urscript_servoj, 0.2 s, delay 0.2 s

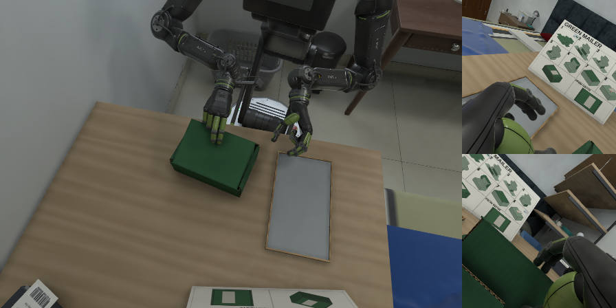R joints 38 32 -73 115 -25 -67 74, 508 -51 111, 60 5 -80, 78 19 60, 55, tips 15 11 125, 24 83 126, 6 80 126, -10 41 64, -22 39 58. L joints 4 23 -40 124 -40 -75 136, 477 146 138, 83 -37 -41, -41 -91 0, 47, tips 15 -16 124, 24 -78 126, 6 -78 125, -10 -40 66, -22 -39 60. Torso joints 435. Base. Camera 885 134 798, -43 -16 -89, -38 92 2
servoj([0.6694, 0.5672, -1.2799, 2.0007, -0.4375, -1.1679, 1.2900]) # right
rq_move(109) # right
set_thumb([0.015, 0.011, 0.125]) # right
set_index([0.024, 0.083, 0.126]) # right
set_middle([0.006, 0.080, 0.126]) # right
set_ring([-0.010, 0.041, 0.064]) # right
set_little([-0.022, 0.039, 0.058]) # right
servoj([0.0705, 0.4076, -0.6895, 2.1721, -0.6986, -1.3022, 2.3700]) # left
rq_move(130) # left
set_thumb([0.015, -0.016, 0.124]) # left
set_index([0.024, -0.078, 0.126]) # left
set_middle([0.006, -0.078, 0.125]) # left
set_ring([-0.010, -0.040, 0.066]) # left
set_little([-0.022, -0.039, 0.060]) # left
set_torso([0.435])
set_base([0.000, 0.000, 0.0000])

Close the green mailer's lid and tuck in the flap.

servoj([0.8214, 0.5936, -1.2161, 2.0367, 0.1007, -1.2406, 1.1272]) # right
rq_move(88) # right
set_thumb([0.013, 0.007, 0.125]) # right
set_index([0.024, 0.088, 0.126]) # right
set_middle([0.006, 0.084, 0.126]) # right
servoj([0.0713, 0.4074, -0.6893, 2.1734, -0.6975, -1.3035, 2.3684]) # left
rq_move(129) # left
set_index([0.023, -0.078, 0.126]) # left
set_little([-0.021, -0.039, 0.060]) # left
set_base([0.000, 0.000, -0.0001])
